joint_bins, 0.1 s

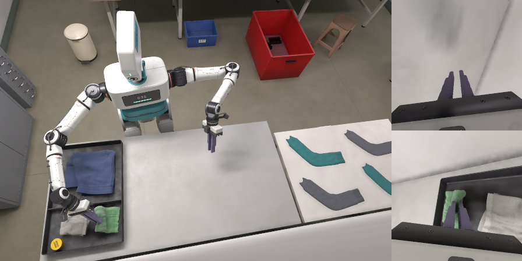R joints 71 53 -67 59 101 -60 15, 669 -372 81, 48 39 -78, -15 -84 -51, 9. L joints 126 81 -117 127 -101 65 -27, 479 314 185, 56 -12 -82, 81 27 51, 18. Torso joints 320. Base. Camera 918 -2 1429, -41 19 -89, 29 95 7

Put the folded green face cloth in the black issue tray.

125 129 130 126 131 130 124 10 128 128 128 128 128 128 128 35 128 128 128 128
